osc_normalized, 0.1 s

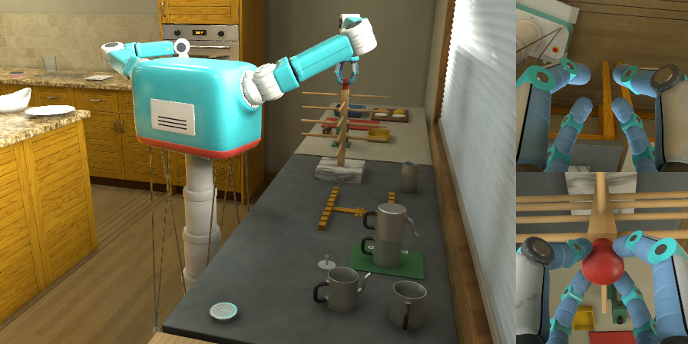R 462 -362 381, 0 0 -100, 51 86 0, 28, tips 0 -20 123, 21 0 123, 0 22 122, -20 0 123. L 347 360 271, 1 0 -100, 41 91 0, 29, tips 0 21 123, 21 0 123, 0 -21 123, -21 0 124. Base. Camera -1293 -1088 664, 79 51 -33, 54 -84 0

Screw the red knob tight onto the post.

[-0.003, -0.004, -0.001, 0.000, 0.000, -0.007, 0.77, 0.000, -0.031, 0.006, 0.044, 0.000, 0.013, 0.000, 0.044, 0.013, -0.044, 0.000, 0.013, 0.000, 0.000, 0.000, 0.000, 0.000, 0.000, 0.54, 0.000, 0.000, 0.000, 0.000, 0.000, 0.000, 0.000, 0.000, 0.000, 0.000, 0.000, 0.000, 0.000, 0.000, 0.000]
